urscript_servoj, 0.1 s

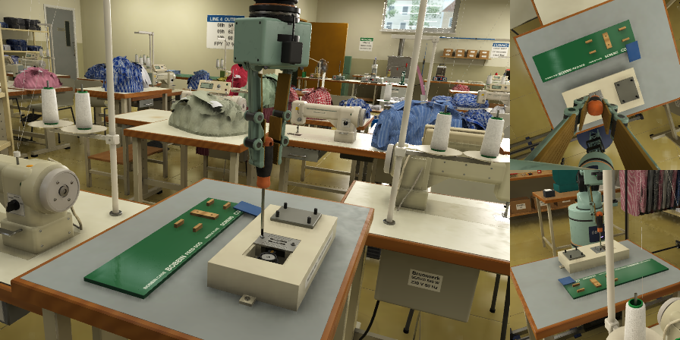R joints 20 23 114 0 43 8, 638 -220 230, 0 0 -100, -46 -89 0, 32. Torso joints 153. Base. Camera 377 505 417, 35 -90 -28, -93 -38 5
servoj([0.3474, 0.3987, 1.9931, -0.0008, 0.7526, 0.1343])
rq_move(209)
set_torso([0.153])
set_base([0.000, 0.000, 0.0000])

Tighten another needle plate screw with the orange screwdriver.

servoj([0.3446, 0.3981, 1.9944, -0.0025, 0.7520, -0.2087])
rq_move(255)
